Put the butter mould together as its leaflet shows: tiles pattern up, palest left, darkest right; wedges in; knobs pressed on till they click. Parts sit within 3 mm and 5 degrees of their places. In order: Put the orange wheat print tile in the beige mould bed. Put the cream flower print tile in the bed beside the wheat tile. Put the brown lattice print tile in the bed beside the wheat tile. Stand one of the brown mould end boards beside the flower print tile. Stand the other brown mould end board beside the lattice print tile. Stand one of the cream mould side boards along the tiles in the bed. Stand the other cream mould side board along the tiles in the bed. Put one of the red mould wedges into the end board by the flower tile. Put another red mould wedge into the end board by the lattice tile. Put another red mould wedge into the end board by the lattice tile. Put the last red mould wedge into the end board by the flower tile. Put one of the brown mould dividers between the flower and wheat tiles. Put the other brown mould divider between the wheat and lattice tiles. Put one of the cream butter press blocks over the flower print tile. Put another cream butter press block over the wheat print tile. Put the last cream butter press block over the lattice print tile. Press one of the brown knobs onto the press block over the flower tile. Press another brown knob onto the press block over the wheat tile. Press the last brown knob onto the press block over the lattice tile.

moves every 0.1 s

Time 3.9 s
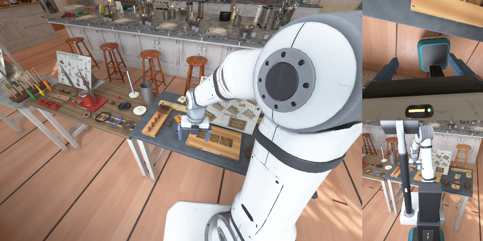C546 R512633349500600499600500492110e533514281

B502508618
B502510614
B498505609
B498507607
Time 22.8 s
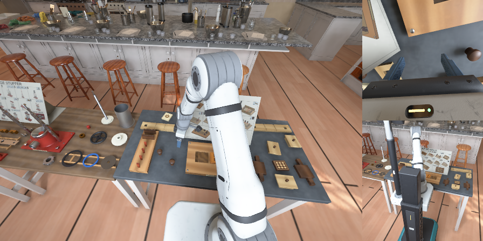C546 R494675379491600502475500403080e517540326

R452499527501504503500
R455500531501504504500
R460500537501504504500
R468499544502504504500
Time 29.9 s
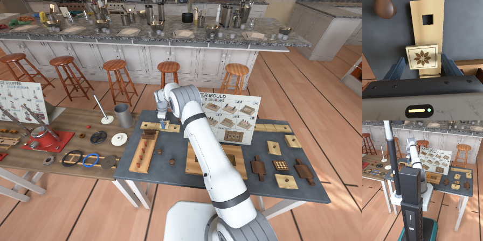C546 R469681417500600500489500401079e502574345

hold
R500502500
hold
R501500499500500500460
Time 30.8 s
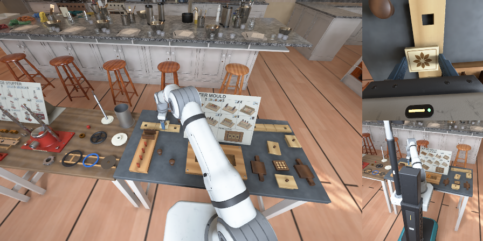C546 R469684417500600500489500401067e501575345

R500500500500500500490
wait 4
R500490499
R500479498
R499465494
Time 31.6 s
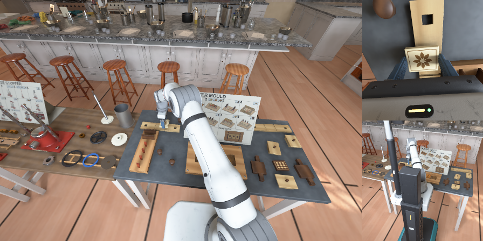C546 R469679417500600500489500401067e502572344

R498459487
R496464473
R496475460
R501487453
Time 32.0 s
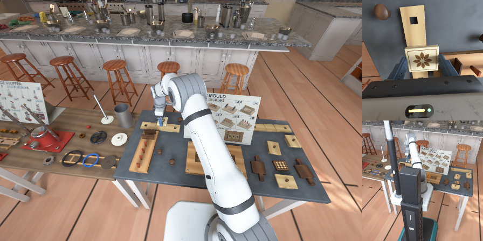C546 R467665406500600500489500401067e503556335

R510495451
R524499455
R534500460
R541500466
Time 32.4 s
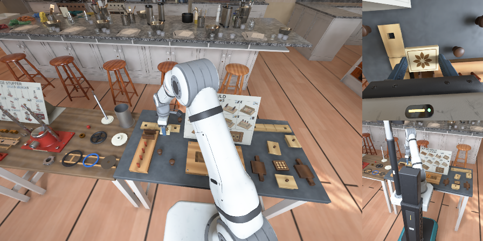C546 R476664387500600500489500401067e507542325

R543500470
R545499472
R546499472
R546500472
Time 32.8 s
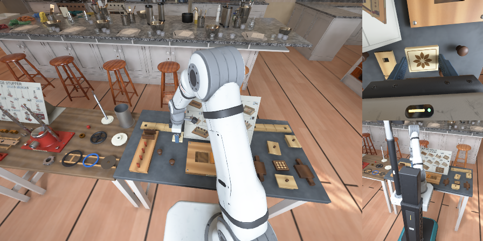C546 R495664375499600500489500401067e517534319

R545500472
R545500472
R545501473
R544507473
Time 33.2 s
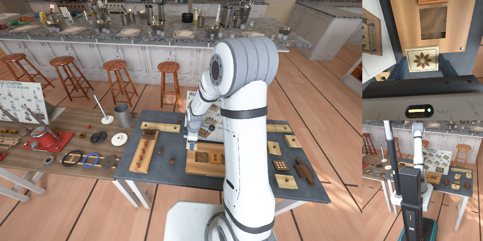C546 R515664363499600500489500401067e527528313

R541515475
R531524481
R520530487
R509526494
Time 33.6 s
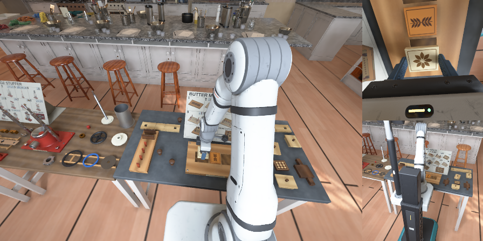C546 R529674355500600500489500401067e533530317

R503518498500501500500
R501509500
hold
hold
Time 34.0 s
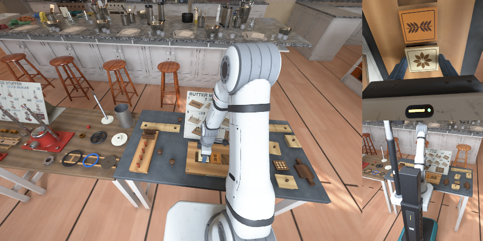C546 R530679354500600500488500401067e533533321

hold
hold
R499504500
R499508500
R500509500
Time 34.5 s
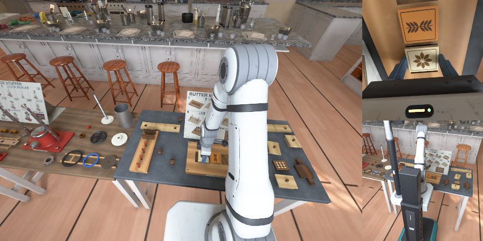C546 R529681354500600500488500401067e533534323

R500507500
R500504500
hold
hold
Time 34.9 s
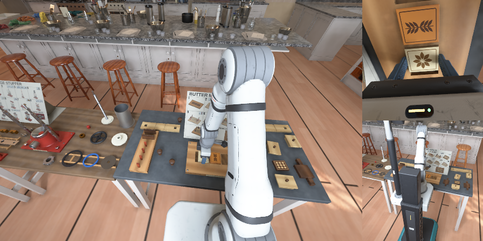C546 R529682354500600500488500401067e533535324

R500500499500500500510
hold
R500500500
hold
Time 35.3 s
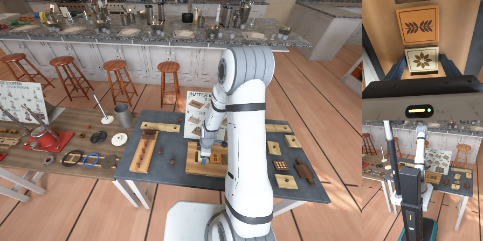C546 R529683354500600500488500401077e533535324

hold
hold
R502492499
R507484499500502500503
R522482498500508500500
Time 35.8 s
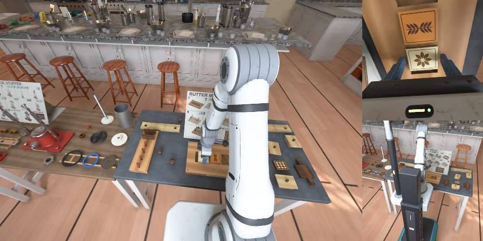C546 R531679354500600500487500401078e534533322

R537486496500515500500
R546491495500518500500
R549496494500519500500
R551499494500520499500
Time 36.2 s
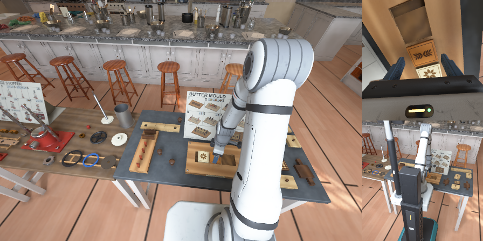C546 R549675352499600500463500407080e546530317

R552500495499520499500
R552500495499520499500
R552500494500520500500
R552500494500520500500
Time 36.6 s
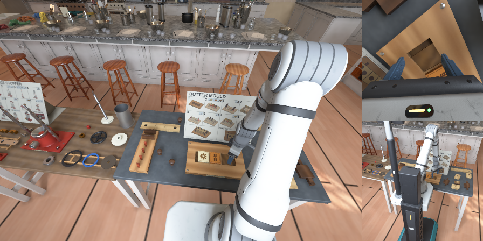C546 R571675350499600500437499422080e559531315

R551500495500520499500
R551500495500520499500
R551500494500520499500
R552500494500520499500
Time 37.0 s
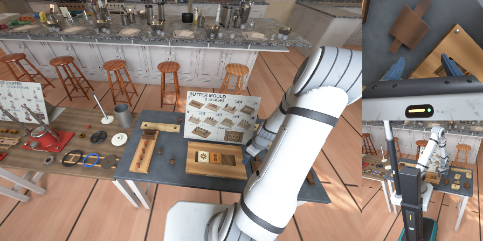C546 R590675348499600500419499441080e572533312

R552500495500520499500
R552500495500520500500
R552500495500520500500
R551500495499520499500
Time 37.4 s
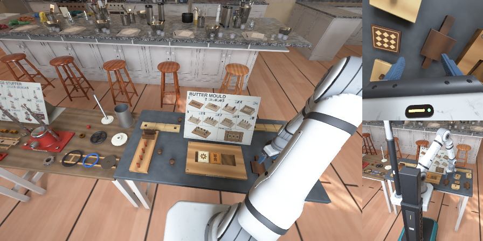C546 R615675346499600501404499472080e583537309

R549501495499520499500
R544504495500518499500
R538507496500515499500
R523510498500509500500
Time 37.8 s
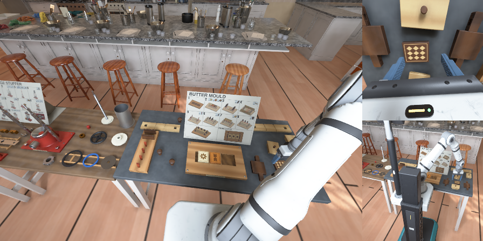C546 R634677344499600500400499498080e593542307

R509511499
R502507500
R500503500500500499500
R500500500
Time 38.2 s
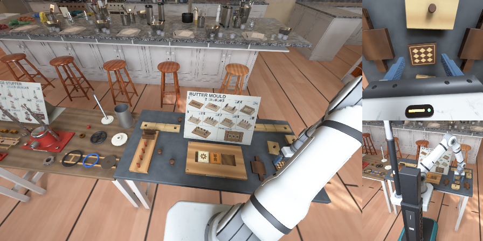C546 R637680344499600500400499501080e596545308

hold
hold
hold
R499507500
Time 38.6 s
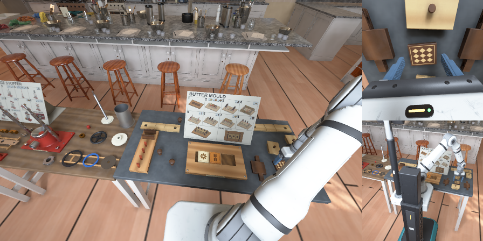C546 R637680344500600500400500501080e596545308

R499514500
R500516501
R500513500
R500507500
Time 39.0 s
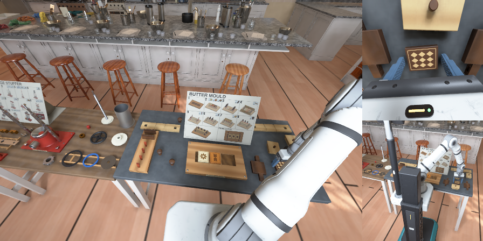C546 R636686344500600500400500501080e598549310

hold
hold
R499500500500500500460
R499500500500500500460
R500500500500500500460
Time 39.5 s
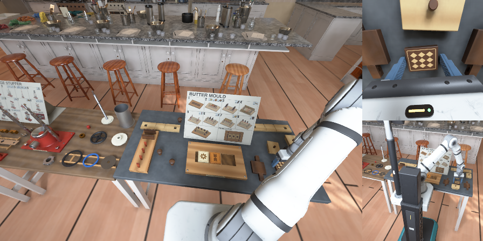C546 R636686344500600500400500501071e598549310

R500500499500500500460
R500500499500500500460
R500500500500500500490
R500500500500500500490
R500500500500500500490
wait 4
R499491500500499500500
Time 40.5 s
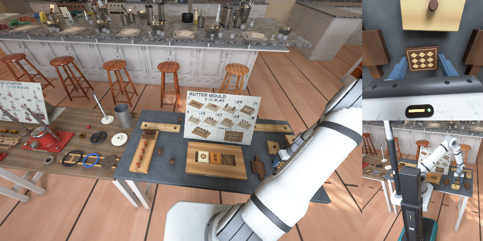C546 R636686344500600500400500501067e598549310

R495483500500497500500
R481478502500489500500
R466480504500481500500
R456487505500475500500
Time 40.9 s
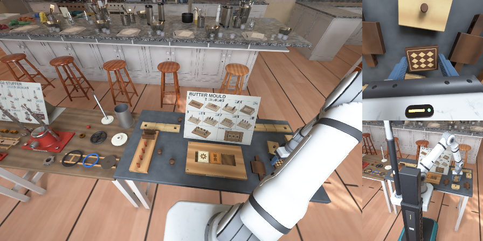C546 R631680344500600500401500490067e591542309

R452494504500473501500
R449498504500472501500
R448499505500471500500
R449499505500471500500
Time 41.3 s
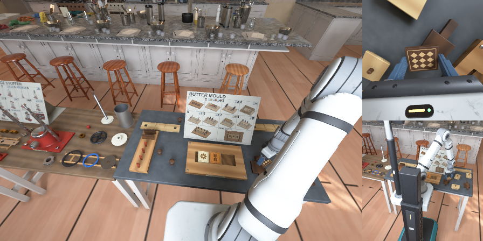C546 R607677346500600500416500446067e580536311

R450499505500471501500
R450499505500471501500
R449498506500471500500
R449499505500472500500
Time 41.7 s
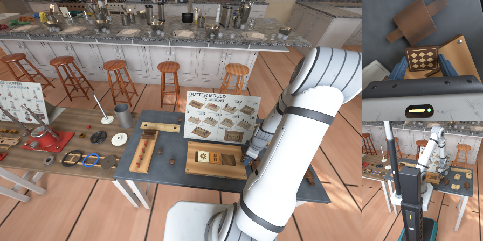C546 R585676349501600500446500416067e568533314

R451499505500473501500
R455500504500475501500
R461501504500478501500
R474505503500485501500
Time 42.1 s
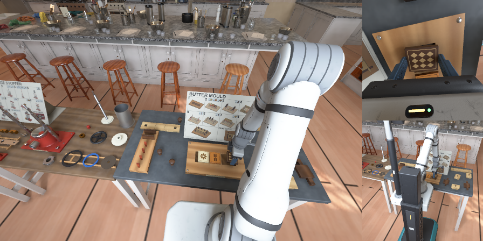C546 R566677350500600500481500402067e556531317

R486507502500492500500
R495505500500497500500
hold
hold
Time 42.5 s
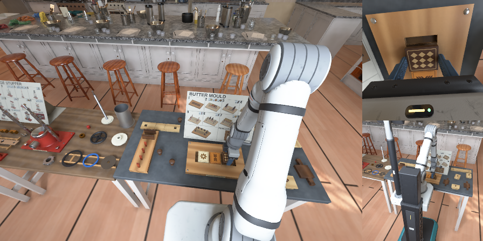C546 R562679351500600500488500401067e555532319

hold
R500504501
R499508501
R499509500
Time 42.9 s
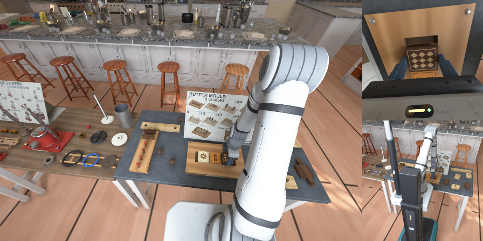C546 R562680351500600500488500401067e555534321

R500507500
R500504500
hold
hold
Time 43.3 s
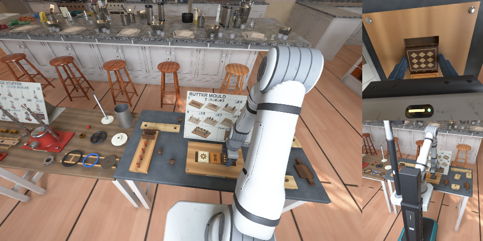C546 R562682351500600500488500401067e555535322

R500500500500500500510
hold
hold
hold
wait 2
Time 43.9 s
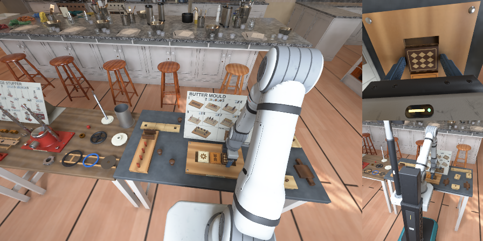C546 R562682351500600500488500401077e555535322

R503491499
R509482498500500501505
R525481496500499504500
R540486494500499506500
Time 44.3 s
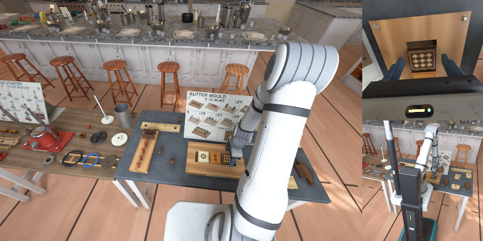C546 R567677350498600500489500401082e558532317

R546492493500499507500
R545496492501499507500
R548499493501499507500
R552500492500498507500
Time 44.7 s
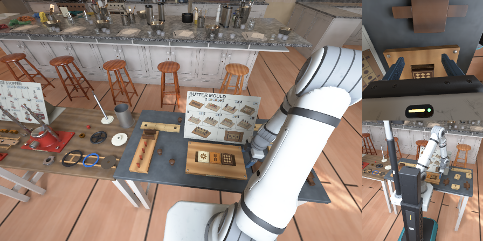C546 R587674347487599501490500401082e573533311

R554500492500498507500
R553499492500499507500
R550499492500499507500
R548500493500499506500
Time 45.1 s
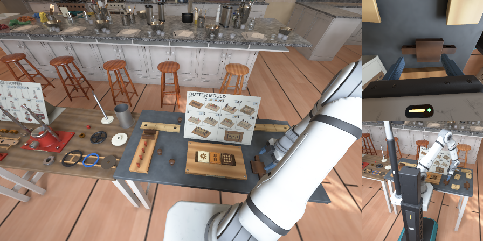C546 R607674345477597501492499400082e588539308

R548500493500499506500
R550500492501498507500
R552500492501498507500
R553500492500499507500
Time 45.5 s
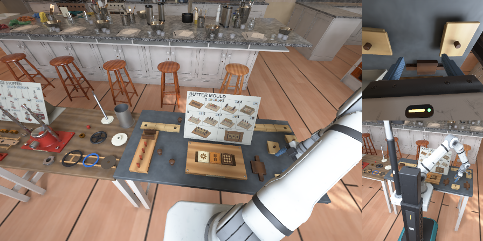C546 R631674341465594502495500400082e602548304

R552499492500499507500
R551500492501499507500
R549500493501499507500
R547501493500499507500
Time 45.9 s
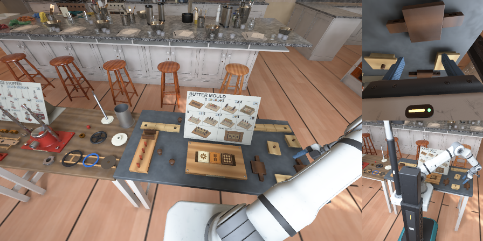C546 R653674338455589502497500400082e616563301

R545505493500499506500
R540509494500499505500
R525513496500499503500
R510514499
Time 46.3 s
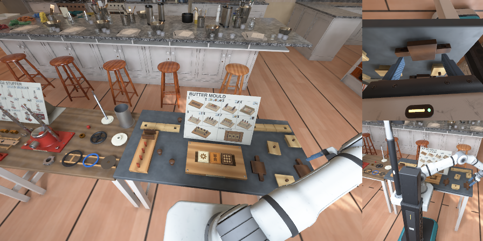C546 R669677335448585501498500400082e625582300

R502508500
R501503500
hold
hold
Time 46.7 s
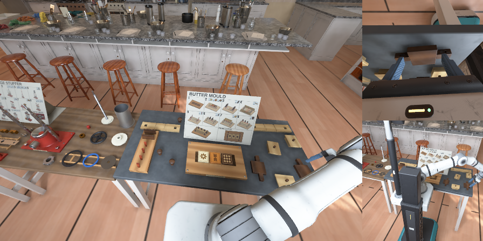C546 R670679335448586501498500400082e626584300

R499506500
R499513500
R499516501
R500514501
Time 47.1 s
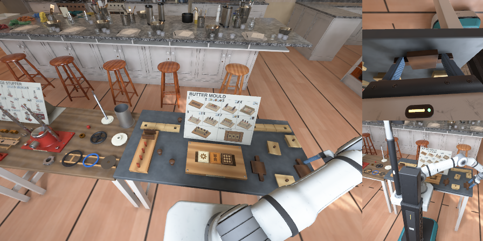C546 R670684335448586501498500400082e627587300

R500508500
hold
hold
R500499500500500500460
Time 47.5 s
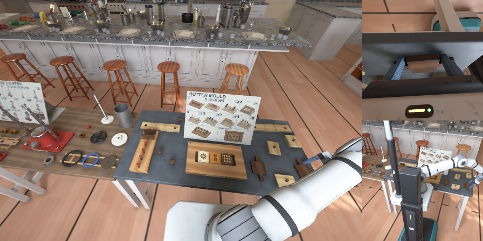C546 R670686335448586501498500400082e627588300

R500500500500500500460
R500500500500500500460
R499500500500500500460
R500500500500500500490
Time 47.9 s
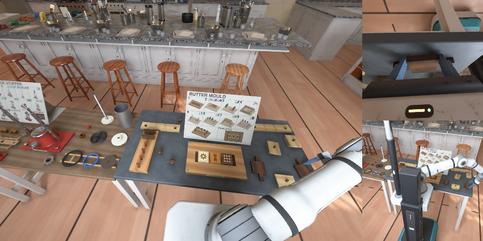C546 R670686335448586501498500400069e627588300

R500500500500500500490
R500500500500500500490
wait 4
R499490500
R496479500500500499500
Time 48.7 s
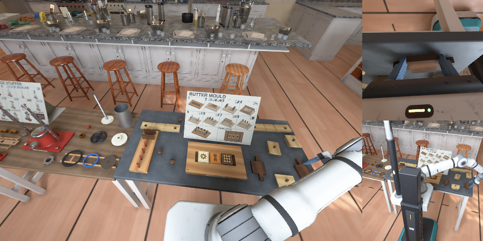C546 R669685335448586501498500400069e627587300

R484469502500500495500
R471467504500501492500
R459472506499501488500
R453480506499500486500
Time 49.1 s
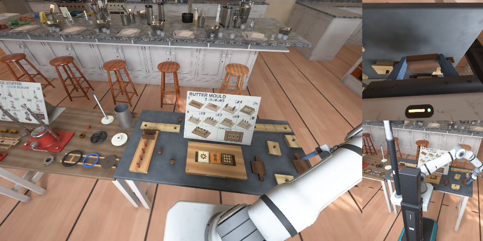C546 R659673337459591501497500400069e617564301

R450487507499500485500
R449490506499501485500
R448492507499501485500
R448492507499500485500
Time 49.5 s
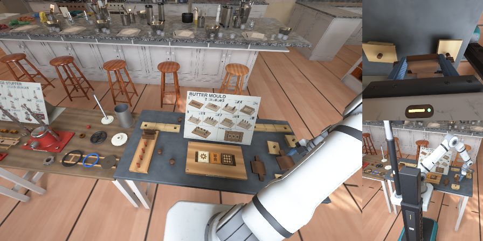C546 R637668340481598500496499400069e597542302

R448492507499500485500
R449492507499501485500
R449493507499501485500
R449494507499501485500
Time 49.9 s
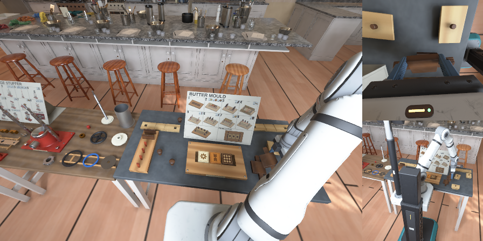C546 R615665343504600498495499400069e577530303

R450494507499501486500
R452494507499501487500
R454495507499501487500
R454496506499501486500
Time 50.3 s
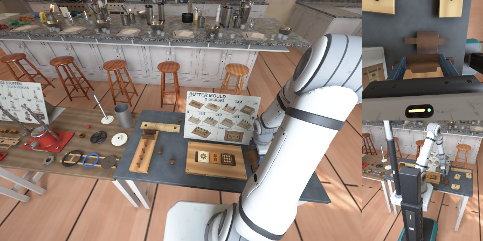C546 R594663345525597496494498400069e560525305

R452496507500501486500
R450496507500501485500
R449496507499502485500
R449497507499502485500
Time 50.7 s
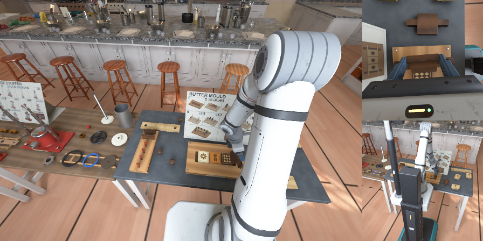C546 R575661348544590496492499400069e543525310

R449498507499501485500
R448498507499501484500
R448498508499501484500
R448498508499501485500
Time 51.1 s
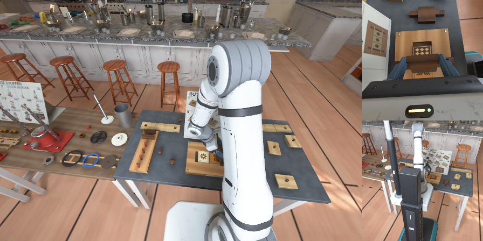C546 R550660351566575493490499400069e523531317

R448499507499501485500
R448501507499501485500
R452503507499501486500
R460506506499501488500
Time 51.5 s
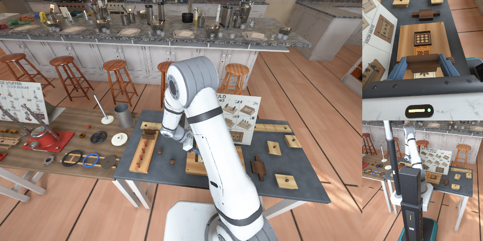C546 R530660354579560491489500401069e503543323

R474509503499501492500
R487511502500500496500
R496507501500500499500
hold
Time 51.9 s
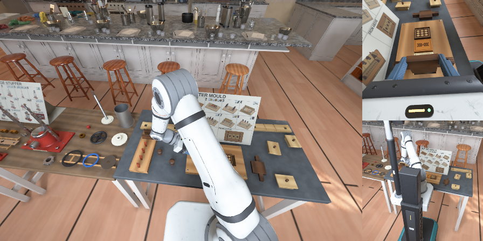C546 R520664355585552490488500401069e495550326

hold
hold
hold
R500504500
R500508499
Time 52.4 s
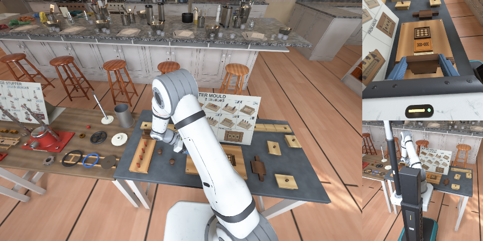C546 R520664355585552490488500401069e495551326

R501510500
R501510500
R501509500
R500508500
